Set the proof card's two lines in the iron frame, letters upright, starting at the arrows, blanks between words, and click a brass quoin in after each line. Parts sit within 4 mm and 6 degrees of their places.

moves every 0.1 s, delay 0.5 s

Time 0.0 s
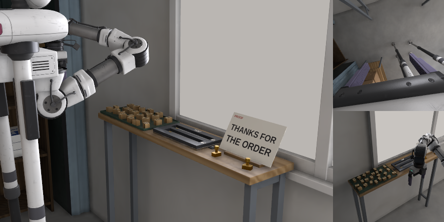C514 R390576676500600500559500420110e471540645

hold
B504503500
B514509500
B527518500
B538526500
B545530500
B547531500
B543528500
B534523500
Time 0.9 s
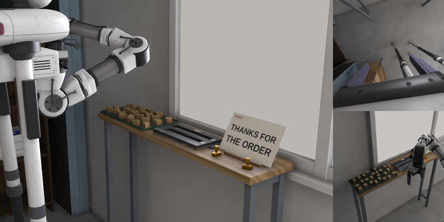C514 R392576682500600500559500420110e473540651

B522514500
B508506500
hold
hold
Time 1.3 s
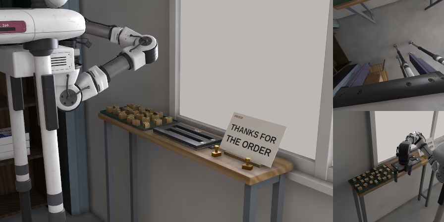C514 R401576707500600500559500420110e481540673

hold
hold
hold
hold
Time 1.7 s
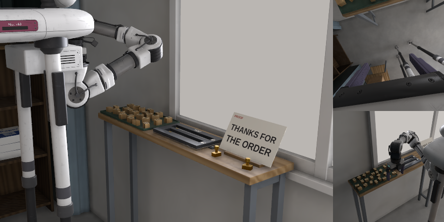C514 R402576711500600500559500420110e483540679

R506505508500500500460
R514511517500500500460
R522517527500501500460
R527521534
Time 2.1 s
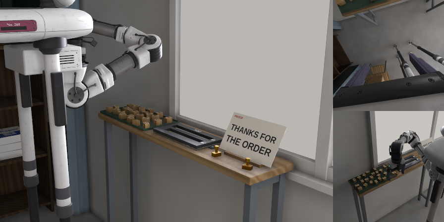C514 R402576710500600500559500420110e483540679

R530524537500501500460e509512493
R531524538500501500460e507502490
R531523538501501500468e505504494
R530523538
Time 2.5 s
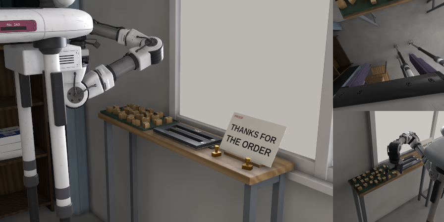C514 R407580717500600500559500419100e485545679

R531524539
R531524539
R530524538501501499500
R530523538e497513510
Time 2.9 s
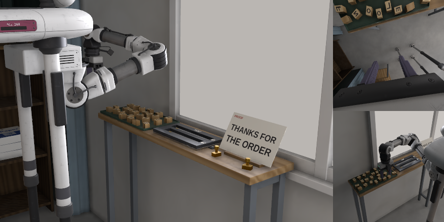C514 R420590732500600499558499418043e488549676

R530523539e496510510
R531523539501501500500e495512512
R529522536e494512513
R526520532e493510513
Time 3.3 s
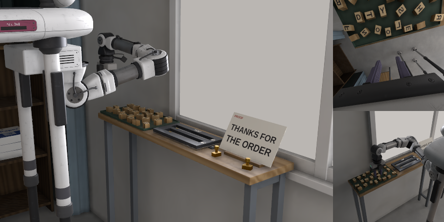C514 R433601748500600499557500418039e489557679

R519515525
R513510518501501500500
R506505509
hold
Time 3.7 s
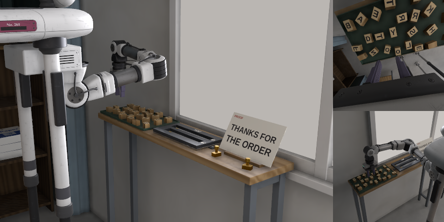C514 R447611763500600499556500417039e487562684

hold
hold
hold
hold
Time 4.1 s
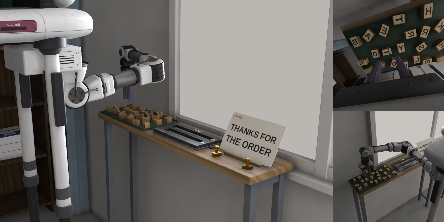C514 R453616771500600500556500417039e485565688

R509500500
R518500501
R530500501500502500500
R537500501
R541500501500502500500e506499491
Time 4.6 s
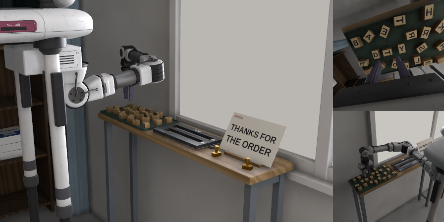C514 R453615771500600500556500417039e485565688

R540500501500502500500e504496494
R531500501e503499495
R519500500
R509500500
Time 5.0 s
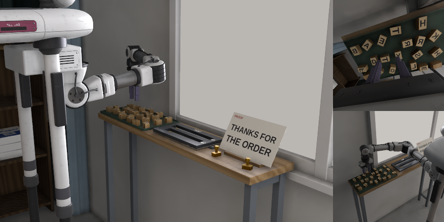C514 R466615771500600500554500416039e487565685

hold
hold
hold
R494500502500493500503
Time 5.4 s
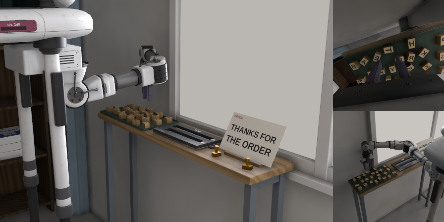C514 R477615772500600500553500415039e488565683

R488501503500484500500
R481502505500474500500
R477502506500467499500e494500508
R474502507500463499500e493500509
R474502507500463500500e492501511
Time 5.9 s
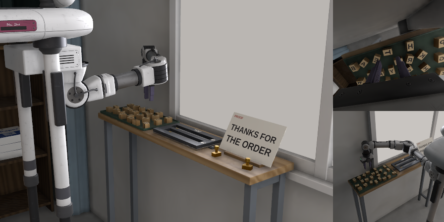C514 R478615772500600500554500416039e488565683

R474502507500463500500e492502511
R475503507500463500500e492502510
R474502507500462500500e491502511
R475502506500463500500e491503511
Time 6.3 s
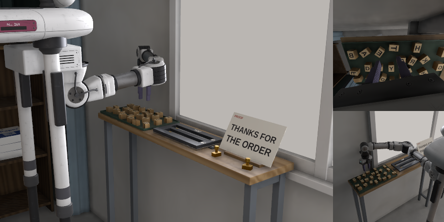C514 R470616774500600500583500444042e485566687

R476502506500465500500e491503511
R478502506500469500500e491500510
R483501505500476500500
R489501503500484500500
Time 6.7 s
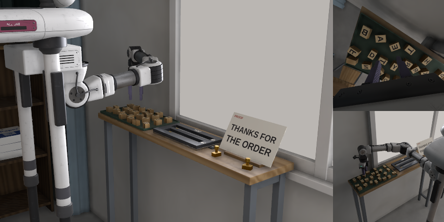C514 R459617777500600500600500496042e482567692

R495500501500492500500
hold
hold
hold
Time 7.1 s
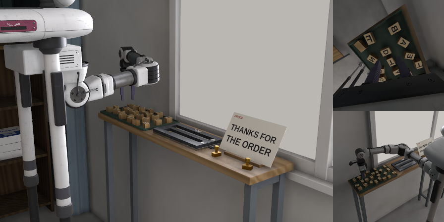C514 R448618780500600500589500546042e478567696

R506500499500508500497
R512499497500516500500
R519499495500526501500
R523498494500533500500e509497490
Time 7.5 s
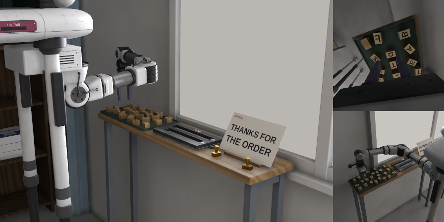C514 R447618780500600500585500553042e478567696

R525498493500537500500e510496488
R526498493500538500500e510496487
R526498493500537500500e509497488
R526498494500537500500e508497489
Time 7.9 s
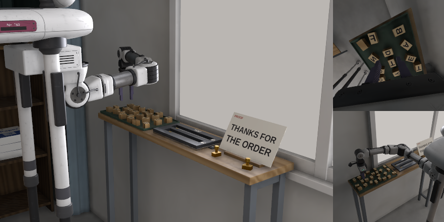C514 R453618779500600500596500526039e480568694

R525498494500537500500
R525498493500537500500
R524498493500535500500
R522498494500532500500e505496493
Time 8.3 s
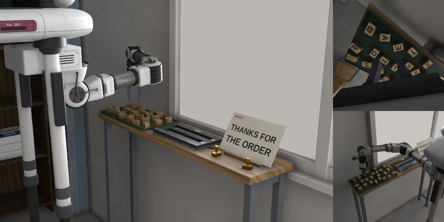C514 R463617776500600500596500472039e484566689

R517499496500524500500
R511499498500516500500
R505499499500508500500
hold
